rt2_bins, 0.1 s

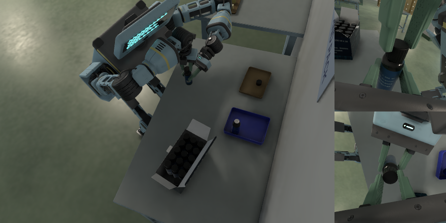R 397 56 1061, 0 1 -100, 90 43 0, 29. L 397 51 1000, -9 -96 -26, -100 10 -1, 36. Base. Camera 990 -540 2136, -41 29 -86, 75 65 -14

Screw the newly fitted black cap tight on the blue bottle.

0 128 128 128 128 128 128 193 128 128 128 128 128 128 180 128 128 128
